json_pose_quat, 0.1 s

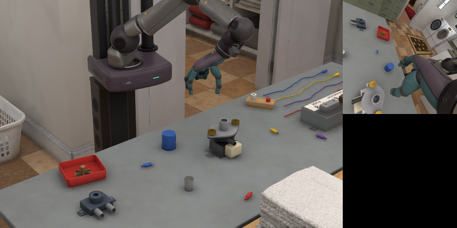R 566 69 229, 0 -1 -100, -50 -86 1, 73, tips 15 3 124, 24 91 125, 6 91 126, -10 40 66, -21 39 59. Base. Camera 2046 -820 1014, -79 41 -45, 46 89 0
{"arm": {"position": [0.566, 0.069, 0.229], "rotation": [0.003, 0.965, -0.261, 0.000], "gripper": 0.073, "thumb": [0.015, 0.003, 0.124], "index": [0.024, 0.091, 0.125], "middle": [0.006, 0.091, 0.126], "ring": [-0.010, 0.040, 0.066], "little": [-0.021, 0.039, 0.059]}, "base": [0.000, 0.000, 0.000]}

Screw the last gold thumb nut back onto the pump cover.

{"done": true}
